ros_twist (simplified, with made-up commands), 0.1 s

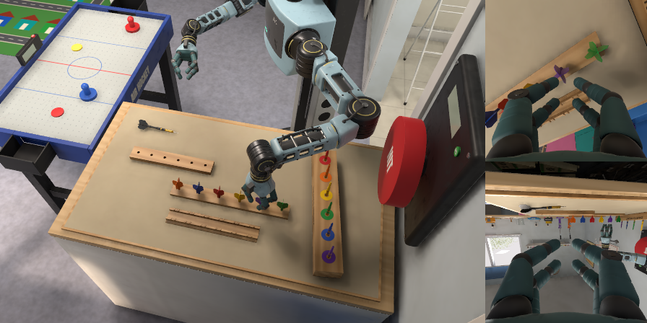R 452 -51 120, 33 92 -19, -94 34 0, 15, tips 18 -16 131, 19 16 131, -19 16 131, -19 -16 131. L 334 553 98, 0 1 -100, -46 89 1, 20, tips 18 18 131, 19 -18 131, -19 -18 131, -19 18 131. Base. Camera 547 1124 1142, -16 -56 -81, -96 27 0

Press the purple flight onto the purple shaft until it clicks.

right_twist: {linear: {x: 0.000, y: 0.000, z: 0.000}, angular: {x: 0.00, y: 0.00, z: 0.00}}
right_gripper: {position: 0.015}
right_thumb: {thumb_x: 0.000, thumb_y: 0.000, thumb_z: 0.000}
right_index: {index_x: 0.000, index_y: 0.000, index_z: 0.000}
right_middle: {middle_x: 0.000, middle_y: 0.000, middle_z: 0.000}
right_ring: {ring_x: 0.000, ring_y: 0.000, ring_z: 0.000}
left_twist: {linear: {x: 0.000, y: 0.000, z: 0.000}, angular: {x: 0.00, y: 0.00, z: 0.00}}
left_gripper: {position: 0.020}
left_thumb: {thumb_x: 0.000, thumb_y: 0.000, thumb_z: 0.000}
left_index: {index_x: 0.000, index_y: 0.000, index_z: 0.000}
left_middle: {middle_x: 0.000, middle_y: 0.000, middle_z: 0.000}
left_ring: {ring_x: 0.000, ring_y: 0.000, ring_z: 0.000}
cmd_vel: {linear: {x: 0.000, y: 0.000}, angular: {z: 0.00}}
